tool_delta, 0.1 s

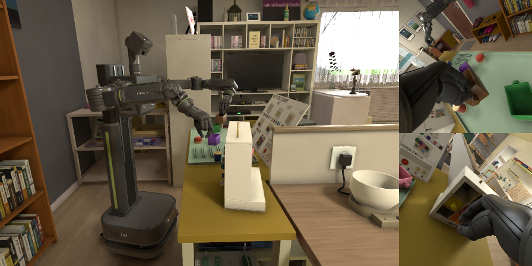R 14 246 841, 12 99 -6, 91 -14 -40, 6, tips 12 30 104, 20 49 106, 6 49 105, -8 34 55, -18 33 50. L 140 284 1439, -6 99 -11, 43 13 89, 0, tips 13 -34 104, 20 -45 105, 6 -45 105, -9 -35 47, -18 -35 43. Base. Camera 1200, -1 27 96, 100 2 0

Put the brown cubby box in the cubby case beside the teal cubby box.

R500500500500500500501t500500500m501500500l500500500 L500499500t502488496i499505498m499506497r500500500l500500500 B498480500
